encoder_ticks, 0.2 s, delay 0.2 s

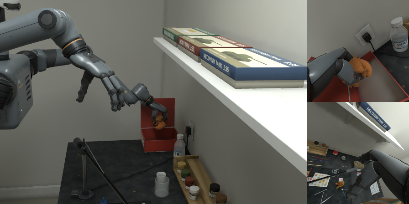R joints 62 129 -45 97 -74 74 -158, 447 -482 539, -1 -1 -100, 91 -42 0, 96, tips 17 -13 122, 29 106 123, 6 107 125, -18 107 121. L joints 85 57 -125 71 61 -14 73, 738 358 132, 6 1 -100, -100 -6 -6, 5, tips 17 -29 123, 24 -50 125, 6 -50 124, -13 -49 122. Torso joints 695. Base. Camera 486 -1364 822, 11 94 -31, 99 -11 3
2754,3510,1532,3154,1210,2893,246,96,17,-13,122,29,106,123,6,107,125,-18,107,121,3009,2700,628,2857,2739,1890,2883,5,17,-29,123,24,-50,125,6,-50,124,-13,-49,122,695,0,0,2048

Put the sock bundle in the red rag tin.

2755,3511,1530,3154,1211,2892,245,96,17,-13,122,29,106,124,6,107,125,-18,107,121,2877,2627,697,2727,2665,1931,2915,0,21,-64,109,22,-29,115,6,-41,119,-12,-48,120,695,0,0,2048
